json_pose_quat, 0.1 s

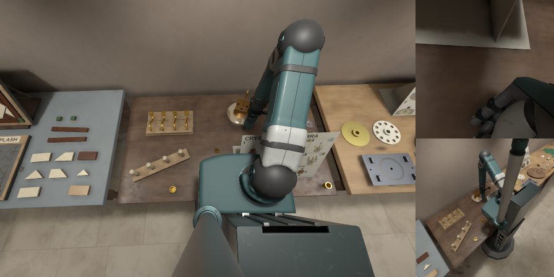R 437 -98 29, 44 -41 -80, -58 55 -60, 6, tips 13 35 120, 25 55 127, 4 57 125. Base. Head 0 69. Camera -3 173 898, 36 0 -93, 0 -100 0
{"arm": {"position": [0.437, -0.098, 0.029], "rotation": [0.125, -0.375, 0.871, -0.291], "gripper": 0.006, "thumb": [0.013, 0.035, 0.120], "index": [0.025, 0.055, 0.127], "middle": [0.004, 0.057, 0.125]}, "base": [0.000, 0.000, 0.000], "head": [0.000, 1.200]}

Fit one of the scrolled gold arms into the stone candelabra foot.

{"arm": {"position": [0.432, -0.098, 0.051], "rotation": [0.124, -0.371, 0.873, -0.292], "gripper": 0.035, "thumb": [0.013, 0.021, 0.122], "index": [0.026, 0.072, 0.127], "middle": [0.005, 0.072, 0.126]}, "head": [0.000, 1.198]}
